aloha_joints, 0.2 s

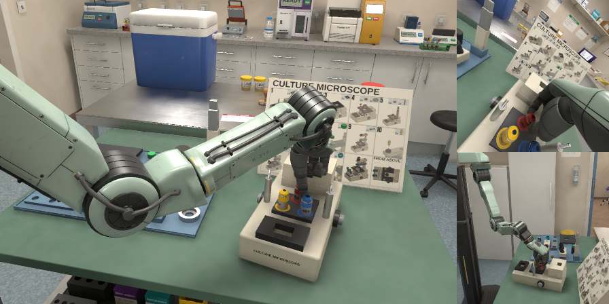R joints 62 32 76 22 -78 -37, 473 -556 118, 1 -1 -100, 91 -41 1, 3, tips 9 41 148, 26 73 150, 8 54 85, -14 50 75. Torso joints 743. Camera -233 -367 561, 89 -2 -45, -1 -100 3
[1.091, 0.565, 1.326, 0.391, -1.358, -0.645, 0.03, 0.009, 0.041, 0.148, 0.026, 0.073, 0.150, 0.008, 0.054, 0.085, -0.014, 0.050, 0.075, 0.743]

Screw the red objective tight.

[1.089, 0.560, 1.339, 0.387, -1.364, -0.638, 0.00, 0.023, 0.052, 0.145, 0.023, 0.062, 0.146, 0.008, 0.054, 0.084, -0.014, 0.050, 0.075, 0.743]
